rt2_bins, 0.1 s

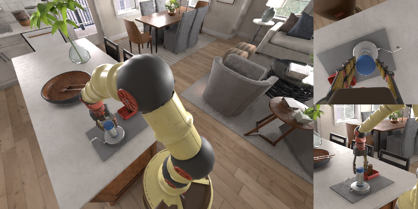R 503 71 166, 1 0 -100, 36 93 0, 67. Camera 28 136 834, 43 -47 -77, -73 -68 0

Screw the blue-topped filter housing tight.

0 128 128 128 128 128 136 167
